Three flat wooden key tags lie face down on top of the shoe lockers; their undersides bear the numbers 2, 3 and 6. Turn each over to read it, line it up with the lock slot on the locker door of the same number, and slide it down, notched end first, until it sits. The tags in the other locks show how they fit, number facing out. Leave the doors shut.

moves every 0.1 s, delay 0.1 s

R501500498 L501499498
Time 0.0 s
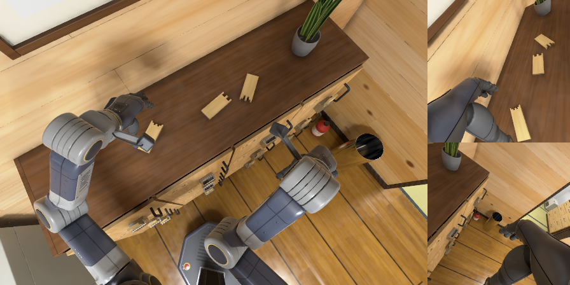C574 R556643275490599503586507550096t515488623i521606624m504606625r487607622l472604602e510654227 L454641301500600500480500402096t515512623i521394624m504394625r487393622l472396602e407648247

Rm500498500
Ri498500500m500481499r500489501l500498501
Ri496500500m500456485r500458494l502476507
Ri495500500m502445462r502437467l506446496
R501499498m502459456r503449447l507439468
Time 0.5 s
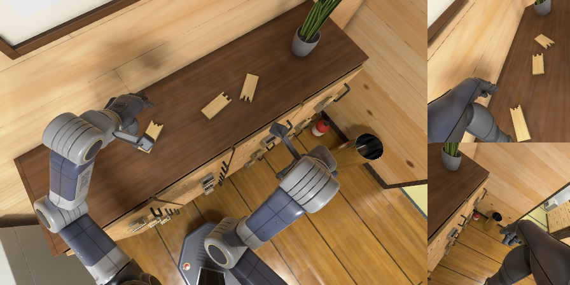C574 R556643275490599502587507550086t515488623i518605624m504572617r487577620l473589608e510654227 L454641301500600500480500402096t515512623i521394624m504394625r487393622l472396602e407648247

Ri498500500m502482469r502476457l505461455
Rl501489465
Rm500499494r500500496l500501484
Rm500500495r500500498l500501494
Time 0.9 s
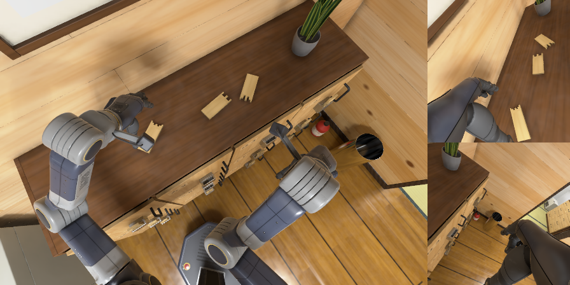C574 R555643275490599502587507550072t515488623i516605624m506544579r490539571l478538564e510654227 L453641301500600500480500402096t515512623i521394624m504394625r487393622l472396602e407648247

Rr500501496l501500497 Lm500502500
Rr500501496 Li498500500m500519499r500511501l500502501
Rr500500498 Li496500500m500544485r500542494l502524507
Rr500500499 Li495500500m501555462r502563467l506554496
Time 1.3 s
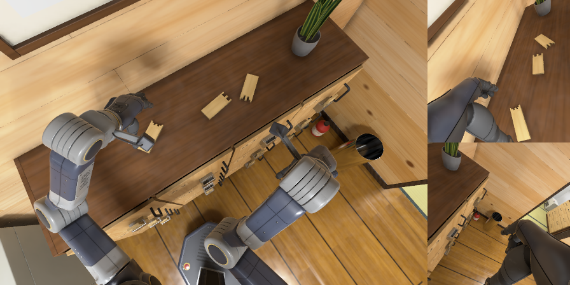C574 R556643275490599503586507550072t515488623i516605624m506544574r490540567l479539560e510654227 L454641301500600500480500402096t515512623i520394624m504406625r488400622l472398603e407648247

Lm502541456r503551448l507561468
Li498500500m502518469r502524457l504537454
Lm501504487l502511463
Lm500501494l500500484
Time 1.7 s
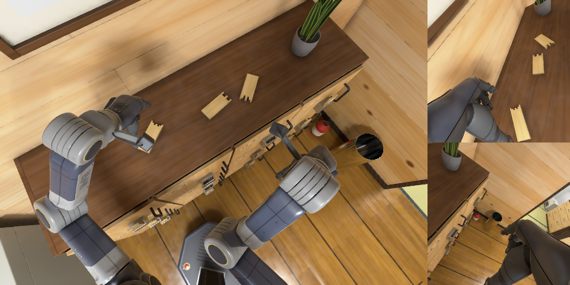C574 R555643275490599503586507550072t515488623i516605624m506544574r490540567l479539560e510654227 L453641301500600500480500402071t515512623i516395624m506456580r490461572l478462569e407648247

Rt500501500i500499500 Lt500499500i500501500m500500495r500499495l501500495
R499501501500498499500t500509501i500491501e497499497 L500502496500502499500t500491501i500509501e496502497
R495503506500494498500t500512501i500488501e491497492 L498505493499505497500t500487501i500511501e490504491
R490505511500490497500t500514500i500484496e487496487 L494510488497510495500t500485501i500515501e484506485
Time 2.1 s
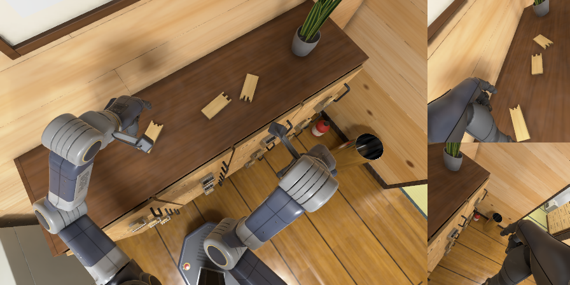C574 R555644276491600502585506552063t515493624i516599625m506544574r490540567l479539560e510653226 L454642300501600499478500403063t515507624i516401625m506456574r490460567l479461560e406649246

R485507516500486495500t500512494i500486489e483495483 L491514484496514494500t500487500i500513500e480509479
R483509519500484494500t500513487i500493492e484495483 L490516483496515492500t500494501i500507501r500500499l500500499e479512476
R483510519500483494500t500506492i500496492e489500488 L490517483495516491500t501481499i501519499m500500498r500500497l500500498e482513478
R484509520501483494500t500502494i500497494e495505494 L491517483495516492500t500494500i500506500m500501500r500500499l500500499e483513480
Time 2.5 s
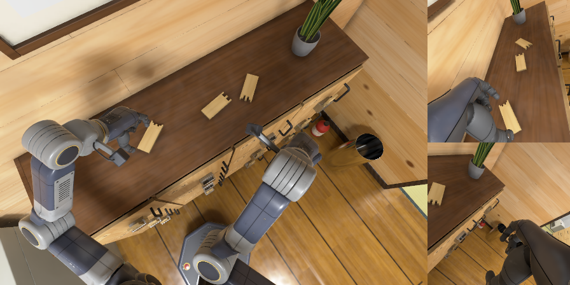C574 R548647284498600501572501569038t515511616i516584616m506544574r490540567l479539560e503651219 L450648294511599492458497409042t515493625i516415626m506456574r490460566l479461559e398652237

R485510520501483494500t500502496i500499500 L492516483496516492500t501482498i501517498m500500498r500500498l500500499e487513481
R485510520500483494500t500507495i500497501m500500499r500501498l500500499 L493517483495516492500t499506500i499492500m500500501r500500501l500500501e492519487
R484509520500483494500t500502498i499500500m501500500r500500499 L492517483495516492500e493518487
R484509519501483494500t500502501i500496497r500500499 L491517483495516492500e494514488
